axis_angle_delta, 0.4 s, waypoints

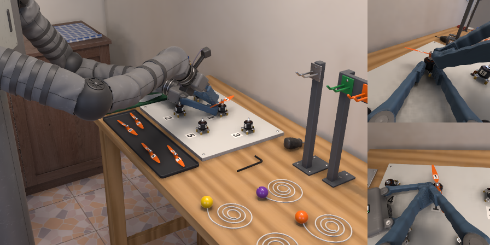R 680 168 893, 51 53 -68, 72 -69 0, 0. L 692 181 850, 85 -47 -22, -48 -88 0, 17. Camera 608 -1241 1520, -1 89 -45, 100 1 -1

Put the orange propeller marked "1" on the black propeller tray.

right position: 2.9 0.2 1.8; rotation: -0.41 -0.85 -0.33 0.1; gripper: 3.1
left position: 0.5 -0.2 -0.1; rotation: 0.07 -0.86 -0.51 0.2; gripper: 1.3
